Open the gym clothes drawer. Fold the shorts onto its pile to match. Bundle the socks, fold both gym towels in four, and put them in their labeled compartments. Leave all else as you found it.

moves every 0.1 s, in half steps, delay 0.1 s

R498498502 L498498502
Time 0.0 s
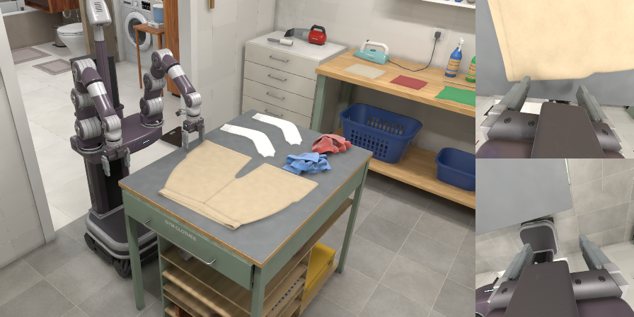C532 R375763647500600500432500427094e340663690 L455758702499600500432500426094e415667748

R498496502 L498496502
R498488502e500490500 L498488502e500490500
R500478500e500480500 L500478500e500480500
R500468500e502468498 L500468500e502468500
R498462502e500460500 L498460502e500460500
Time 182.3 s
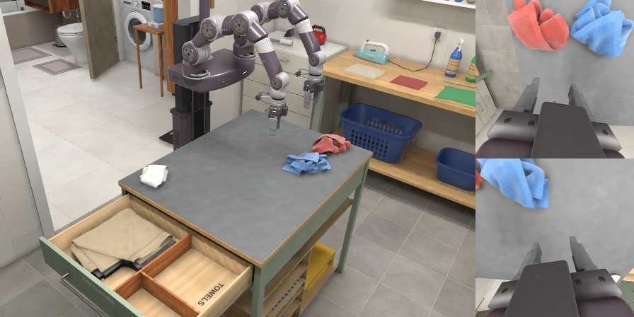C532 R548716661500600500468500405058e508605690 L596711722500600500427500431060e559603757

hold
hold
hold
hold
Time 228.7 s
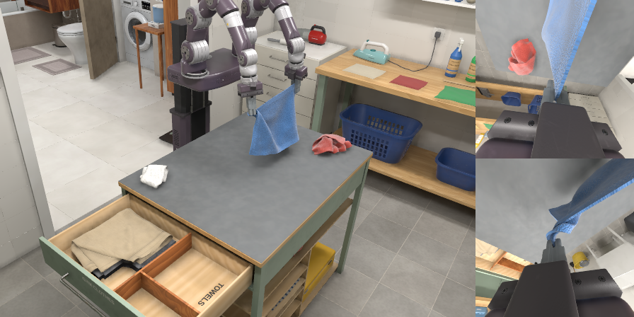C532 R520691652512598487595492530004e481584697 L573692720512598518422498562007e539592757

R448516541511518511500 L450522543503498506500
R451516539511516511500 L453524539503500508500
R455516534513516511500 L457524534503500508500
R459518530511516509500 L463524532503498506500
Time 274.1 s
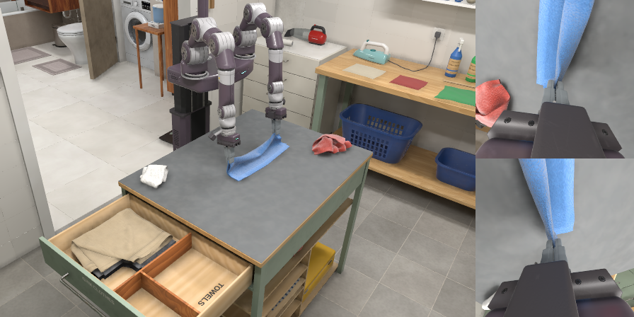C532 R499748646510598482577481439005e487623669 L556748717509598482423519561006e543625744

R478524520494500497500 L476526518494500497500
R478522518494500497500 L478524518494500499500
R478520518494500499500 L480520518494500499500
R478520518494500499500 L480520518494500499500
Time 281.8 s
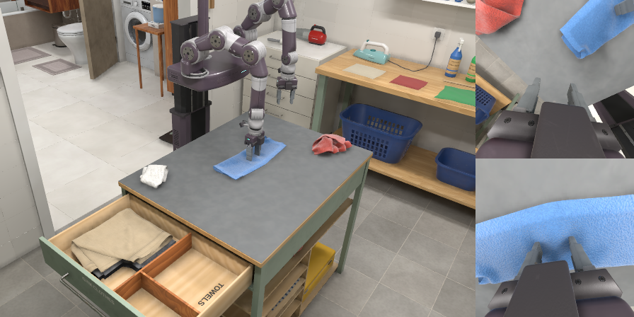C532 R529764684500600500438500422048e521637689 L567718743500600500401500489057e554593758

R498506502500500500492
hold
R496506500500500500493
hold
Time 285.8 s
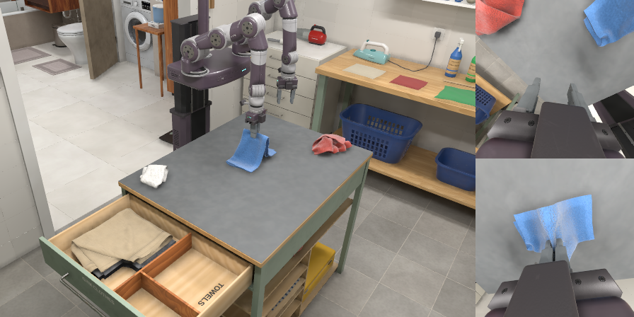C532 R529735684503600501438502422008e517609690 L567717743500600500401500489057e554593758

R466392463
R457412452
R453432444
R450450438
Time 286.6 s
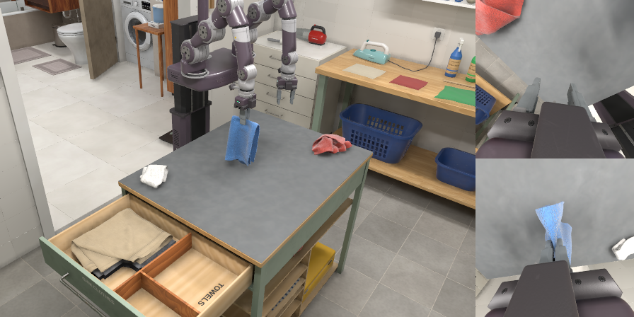C532 R513710665500600500438500422008e493589687 L567718743500600500401500489057e554593758

R450500438496500502500
R450498436
R448498435
R446498435496500502500
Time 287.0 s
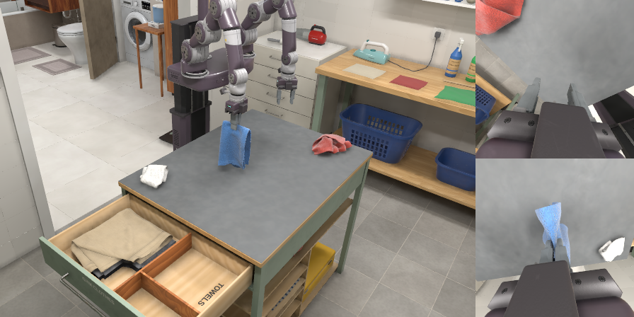C532 R503710652499600499438499422008e486590680 L567718743500600500401500489057e554593758

R445500433
R445500431
R445498429
R443498427496498502500
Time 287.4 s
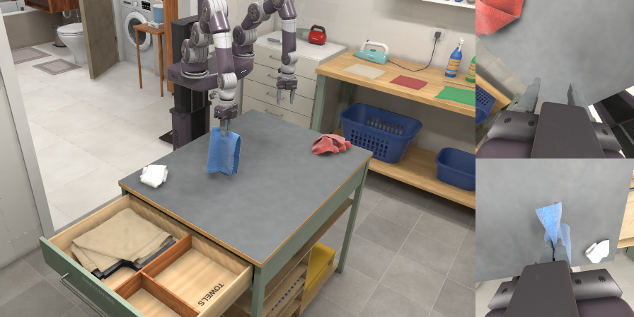C532 R492710638499600498438498422008e479592673 L567718743500600500401500489057e554593758

R443498427
R443500425496500502500
R440498421496500502500
R438498419496500502500
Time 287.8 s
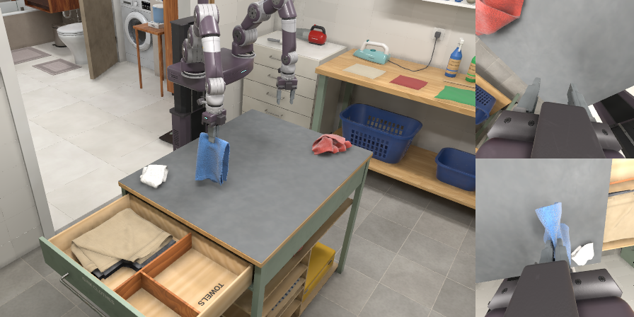C532 R480710622498600497438497422008e471597666 L567718743500600500401500489057e554593758

R436498420496500502500
R436498418
R434498418496500502500
R436498420
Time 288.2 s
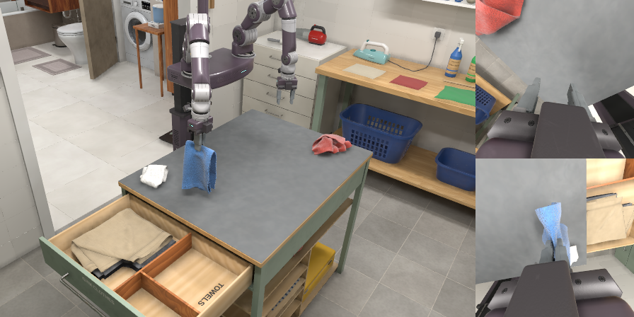C532 R467710606497600497438495422008e463604659 L567718743500600500401500489057e554593758

R450498434
R465498453
R482498478496500500500
hold
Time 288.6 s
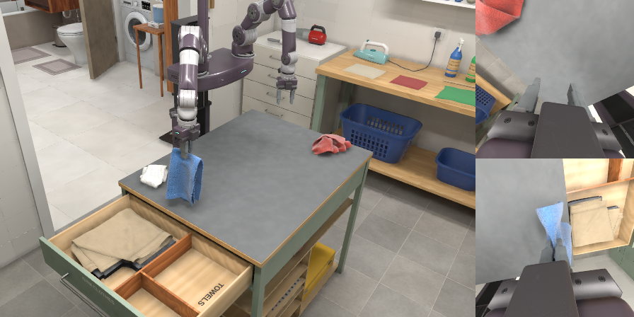C532 R456710592496600496438494422008e458614653 L567718743500600500401500489057e554593758

hold
hold
hold
hold
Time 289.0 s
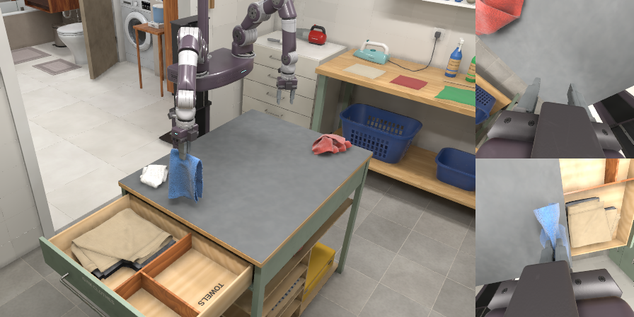C532 R455709591496600495438493422008e457615653 L567718743500600500401500489057e554593758

hold
hold
hold
hold
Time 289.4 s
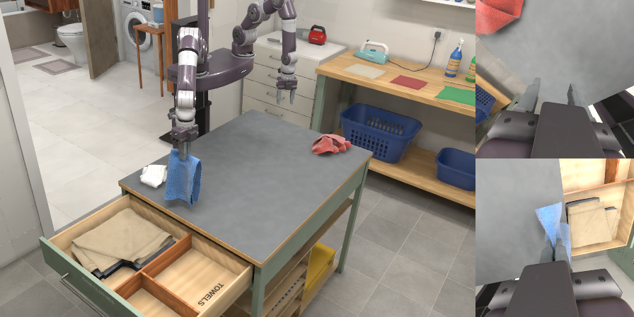C532 R455710591496600495438494422008e457615653 L567718743500600500401500489057e554593758

hold
hold
R500498502498500502500
hold
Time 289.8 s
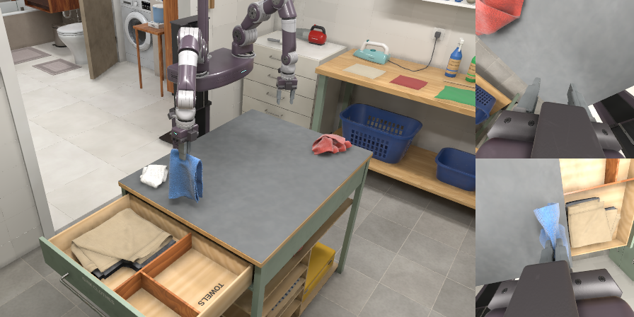C532 R455710591496600495438494422008e457615653 L567718743500600500401500489057e554593758

hold
hold
hold
hold
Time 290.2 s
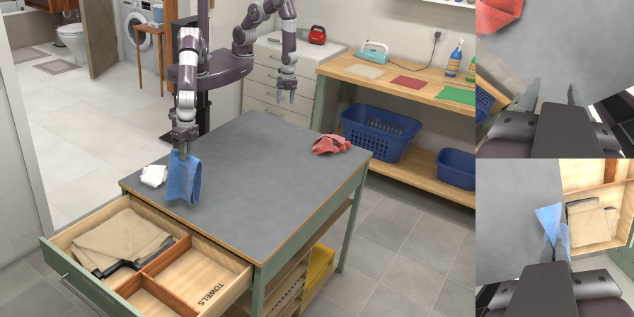C532 R455710591495600494438493422008e457615653 L567718743500600500401500489057e554593758

hold
hold
hold
hold
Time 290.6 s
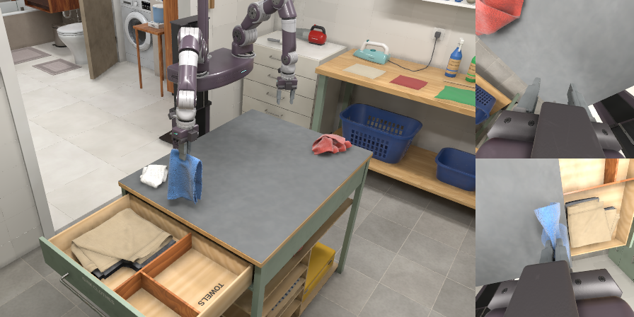C532 R455710591495600494438493422008e457615653 L567718743500600500401500489057e554593758

hold
hold
hold
hold
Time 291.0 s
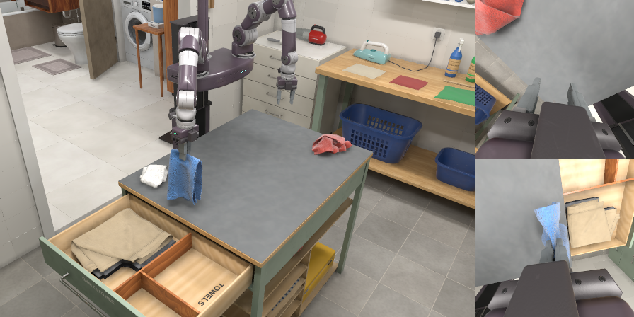C532 R455710591495600494438493422008e457615653 L567718743500600500401500489057e554593758

hold
hold
hold
hold
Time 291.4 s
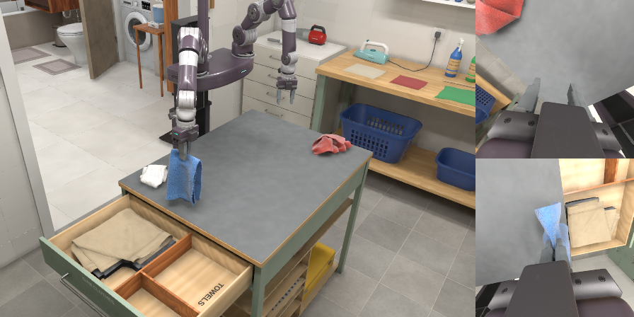C532 R455710591495600494438493422008e457615653 L567718743500600500401500489057e554593758

hold
hold
hold
hold
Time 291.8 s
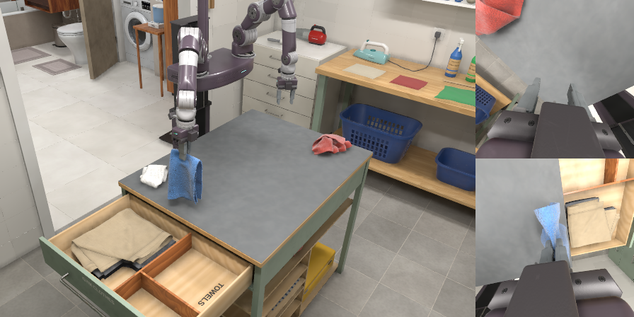C532 R455710591495600494438493422008e457615653 L567718743500600500401500489057e554593758

hold
hold
hold
hold
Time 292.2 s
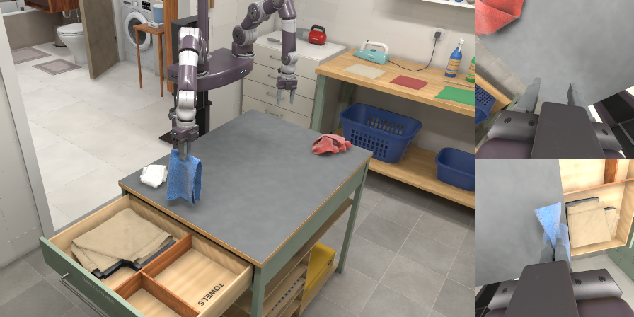C532 R455710591495600494438493422008e457615653 L567718743500600500401500489057e554593758

hold
hold
hold
hold
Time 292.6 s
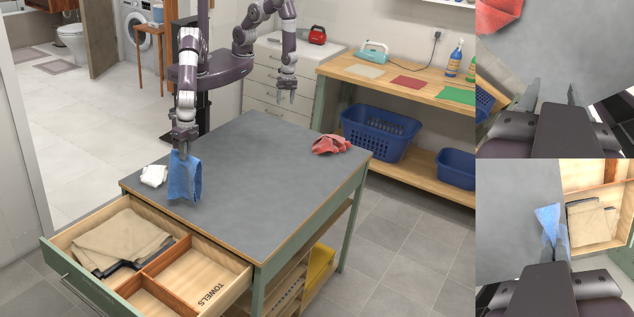C532 R455710591495600494438493422008e457615653 L567718743500600500401500489057e554593758

hold
hold
hold
hold
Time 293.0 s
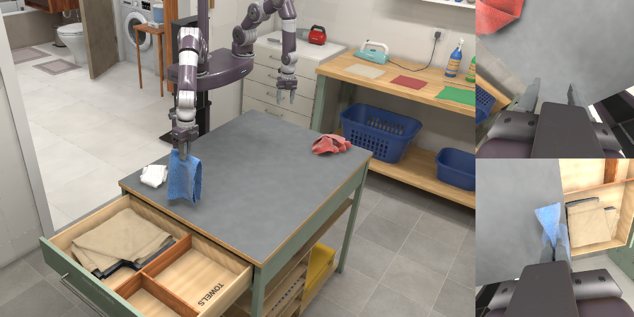C532 R455710591495600494438493422008e457615653 L567718743500600500401500489057e554593758

hold
hold
hold
hold
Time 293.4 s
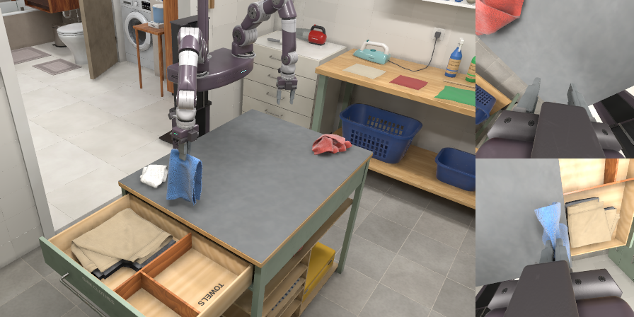C532 R455710591495600494438493422008e457615653 L567718743500600500401500489057e554593758

hold
hold
hold
hold
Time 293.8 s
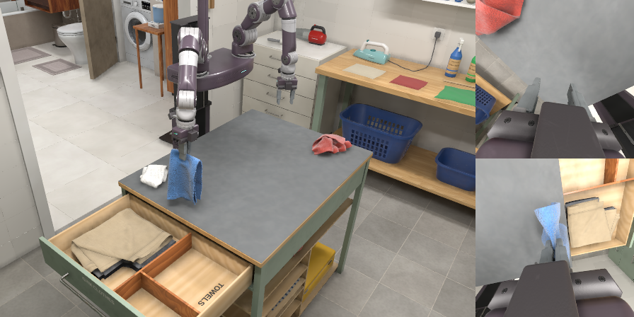C532 R455710591495600494438493422008e457615653 L567718743500600500401500489057e554593758

hold
hold
hold
R503504508496500502500 Le492504505
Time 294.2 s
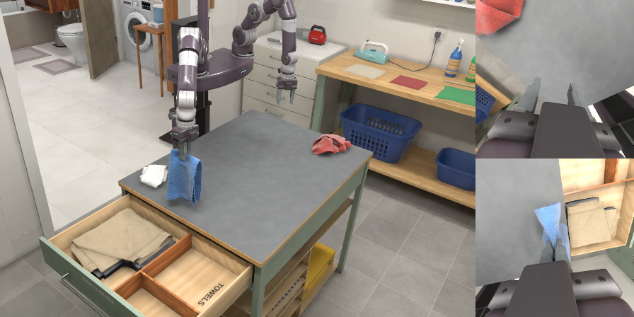C532 R455710591495600494438493422008e457615653 L567718743500600500401500489057e554593758

R509512513494498505500
R518520522491498507500
R523522526487500509500
R529526531485500511500
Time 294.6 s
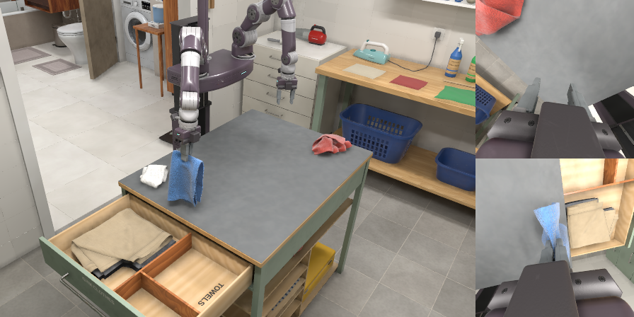C532 R457713592493599491438489422008e459614654 L567718743500600500401500489057e553594759

R531524535485500511500
R536524537485500511500
R536524537485500511500
R536526537485500511500
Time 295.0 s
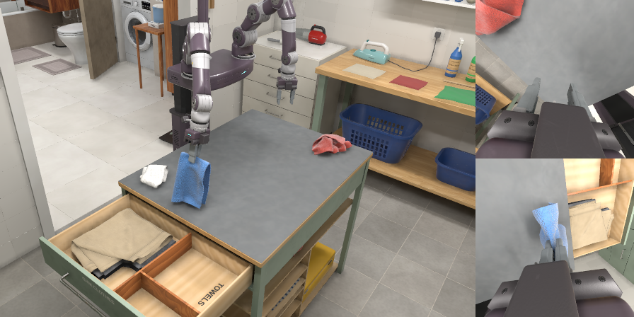C532 R464719599485597481440476424008e466610656 L567718743500600500401500489057e553594759

R536526537485500511500
R536528537485500511500
R536530537485500511500
R533532535485500511500
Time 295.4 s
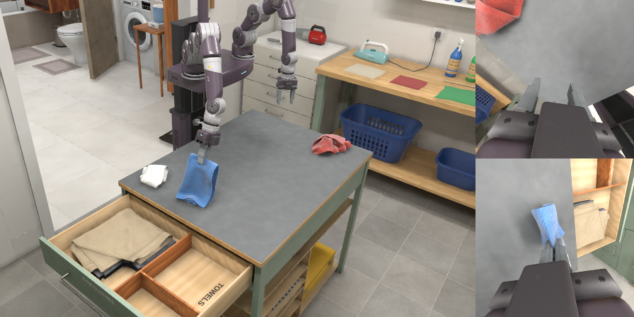C532 R471725606477593471442463427008e475611658 L567718743500600500401500489057e553594759

R531534533485500511500
R529538531485500511500
R529540531485500511500
R527538530485500509500e547548514 Le504502500
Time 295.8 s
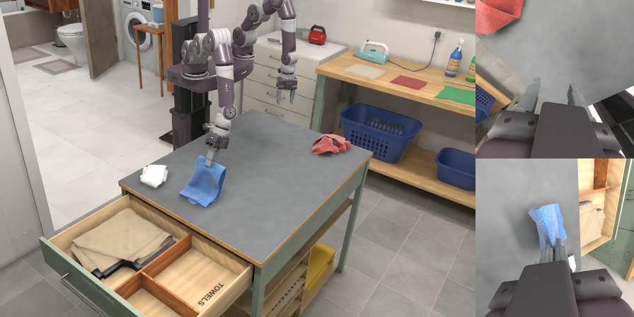C532 R478733613470588463446452431008e486617659 L567718743500600500401500489057e553594759

R525540528485500509500
R521542526485500509500
R518542522487500509500
R516542521487500509500
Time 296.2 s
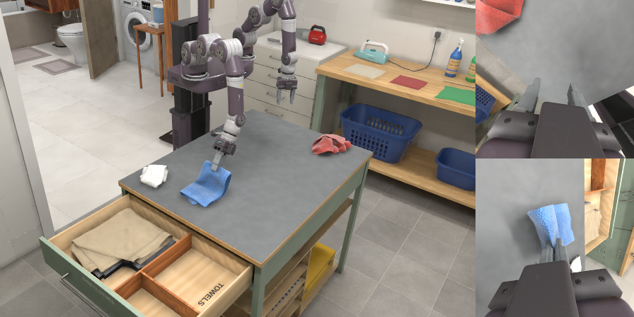C532 R484742618464581454450441436008e496628661 L567718743500600500401500489057e553594759

R516542519487500509500
R512538517489500507500
R509534515492500505500
R507530511496500504500
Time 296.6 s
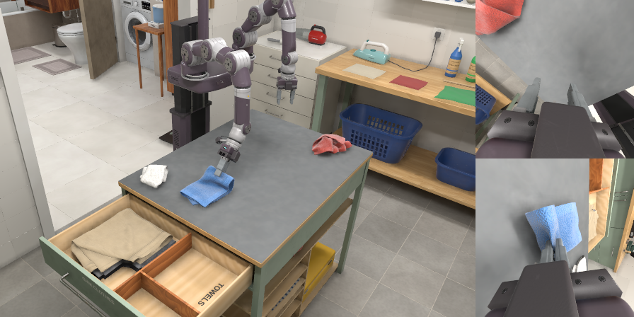C532 R487751622459575448453433442008e504640664 L567718743500600500401500489057e553594759

R507528511496500504500
R505526510496498502500
R503524510494498503500
R503518506
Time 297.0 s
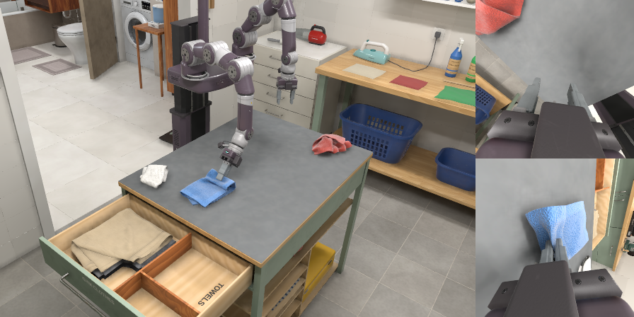C532 R489758624457572446455431443007e507648666 L567718743500600500401500489057e553594759

R500512504498500502500
hold
R498502502
hold
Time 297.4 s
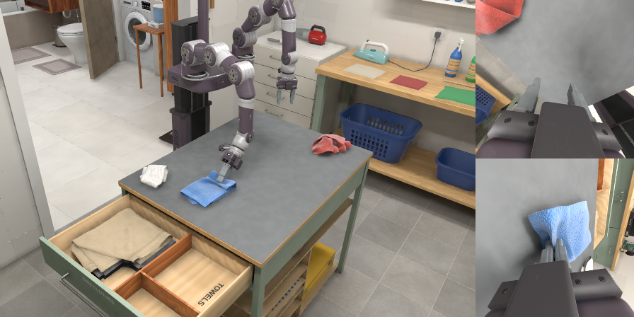C532 R490760625456570444456429445007e508651667 L567718743500600500401500489057e553594759

hold
R500496504498500500500
R503488506496500502500
R505484510496500504500
R507482513494500505500
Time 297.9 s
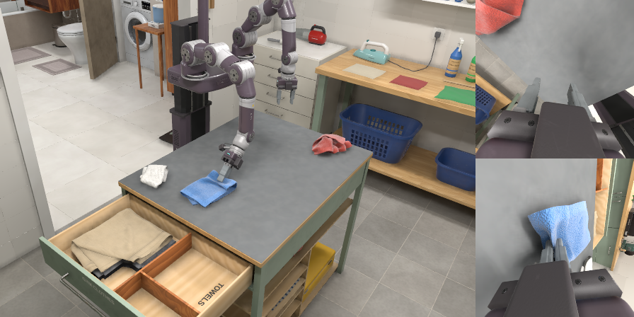C532 R490760625456569443457428446007e509651667 L567718743500600500401500489057e553594759

R510486517492500505500
R512492519491500507500
R512498519491500507500
R512502519491500507500
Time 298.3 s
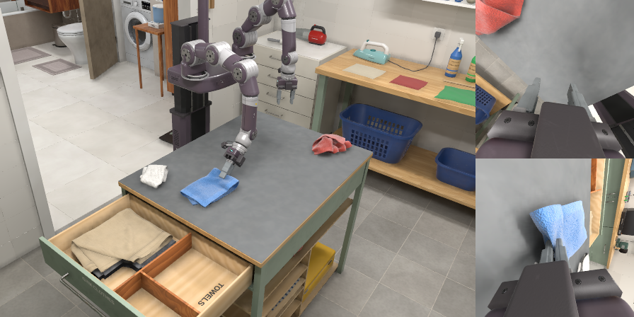C532 R492757628453565441459424449007e512651671 L567718743500600500401500489057e553594759

R512506517493500507500
R509506515492500505500
R507506511494500503500
R503506508496500502500
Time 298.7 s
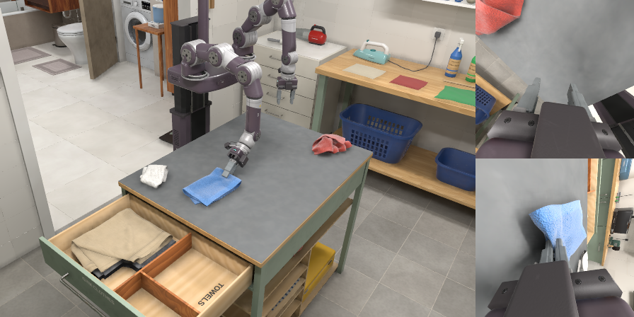C532 R495759632450560437463420453007e516655676 L567718743500600500401500489057e553594759

hold
R500500502
hold
hold
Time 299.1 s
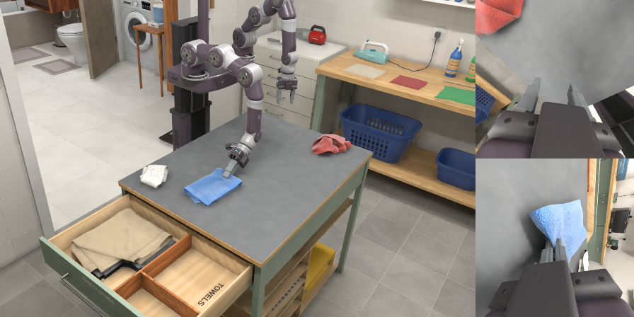C532 R496760632450559437463419454007e517657677 L567718743500600500401500489057e553594759

R500500504498500502500
R505502508
R509504509496500502500e515510505 Le502500500
R507504509e518508502 Le504500500
R503504512
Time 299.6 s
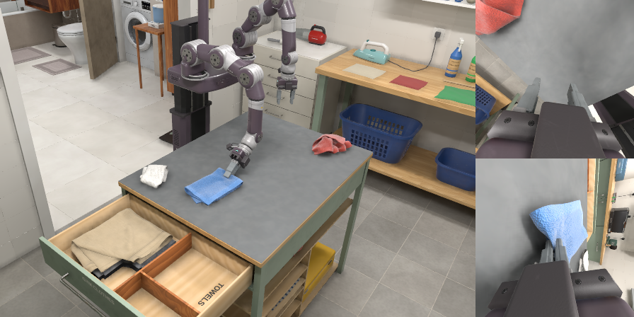C532 R497760633449558436464418455007e519658678 L567718743500600500401500489057e553594759

R503504512
hold
hold
hold
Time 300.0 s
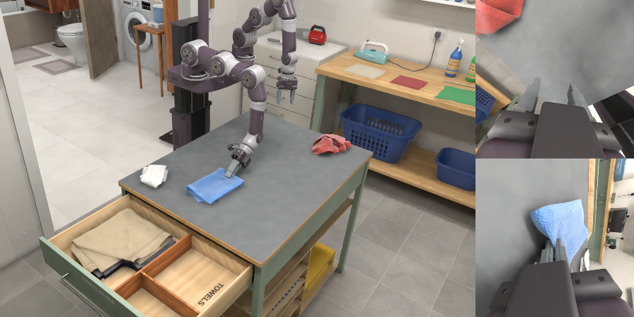C532 R498761635449557435465418456007e521660679 L567718743500600500401500489057e553594759

hold
R500496502502500500510
R500492502500500500519
R502490504
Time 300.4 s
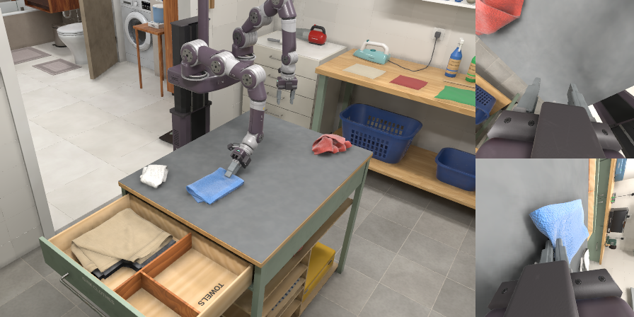C532 R498761635449557436465418455022e521659679 L567718743500600500401500489057e553594759

R505490508500500500508
R507488513
R512490521
R517486527
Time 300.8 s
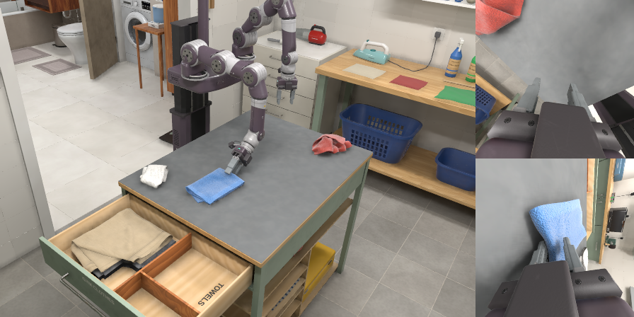C532 R499759637449557436465418455034e522658680 L567718743500600500401500489057e553594759

R521484530
R523480530500500498500
R521482528500500498504
R518480524504500498500
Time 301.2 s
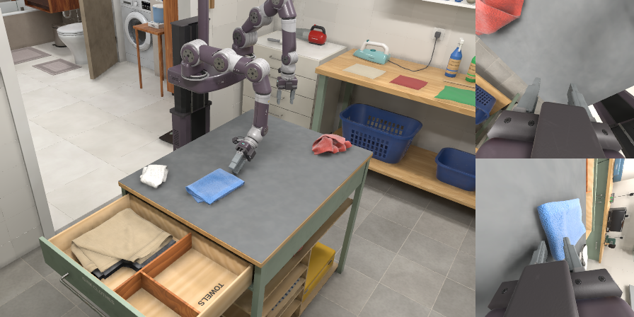C532 R504756643450557436464418455034e525654685 L567718743500600500401500489057e553594759

R516478525511500493500
R514472525519502486500
R510466525522502482504
R506460526524500482500
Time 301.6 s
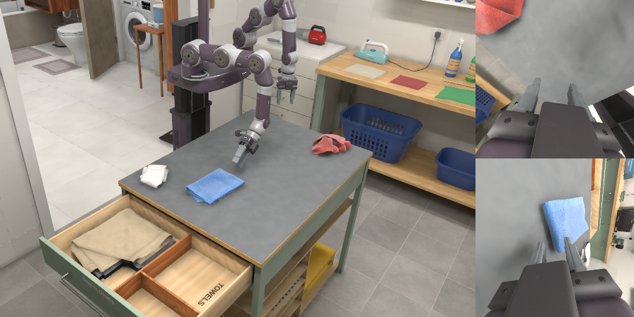C532 R508751648454566441459425448042e527646688 L567718743500600500401500489057e553594759

R504454524524500482500
R502458520521502484500
R499466514515502489500
R497478508509500493500
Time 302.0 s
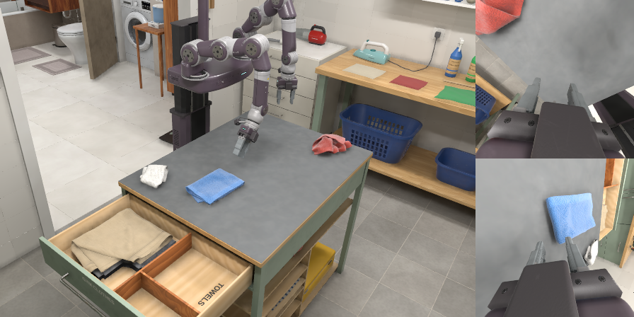C532 R509743653463580453450440438042e523629686 L567718743500600500401500489057e553594759

hold
hold
hold
hold
hold
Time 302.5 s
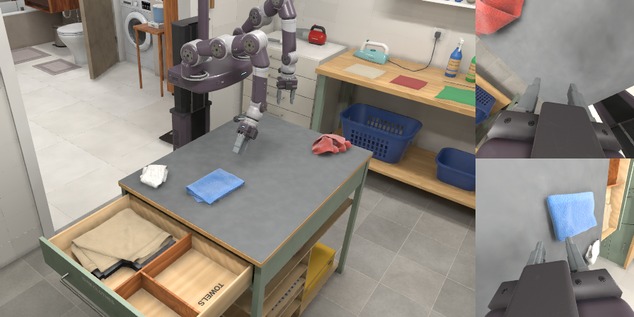C532 R509741653464582455449443436042e521625686 L567718743500600500401500489057e553594759

R498500498
hold
hold
hold
L509506489498492498500
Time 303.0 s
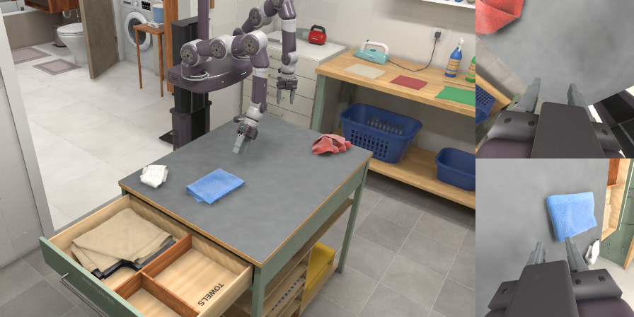C532 R509741653464582455449442436042e521625685 L567718743500600500401500489057e553594759

L522514474496486496500
L534524459492480497500
L543528450489474495500
L547530445489472495500
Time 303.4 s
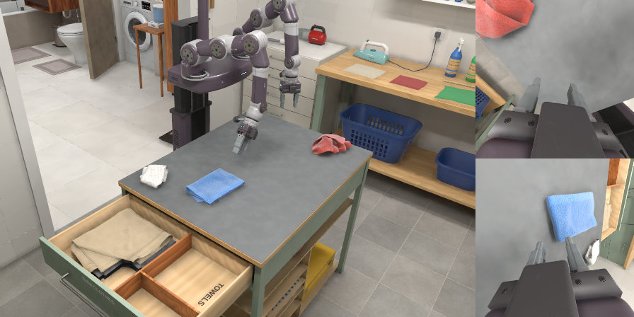C532 R509741653464582455449443436042e521625685 L573722737502600496402501478057e555597756

L547532445489472495500
L545532446487472495500
L547530445487470495500
L549530443489470493500
